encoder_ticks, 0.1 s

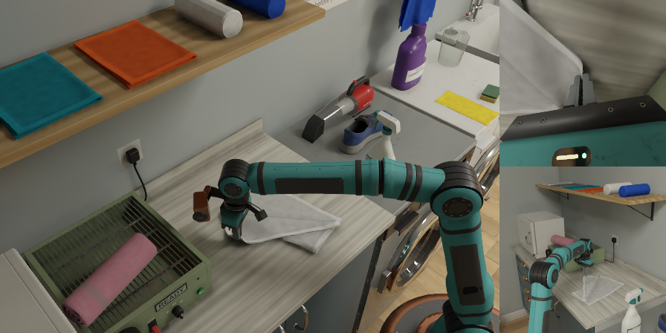R joints -38 14 84 0 81 13, 648 459 41, 0 1 -100, -41 91 1, 4. Camera -61 1075 1151, 54 -51 -67, -69 -73 0
1617,2212,3004,2052,2973,2200,4

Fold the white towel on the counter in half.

1649,2210,2954,2051,3026,2068,0
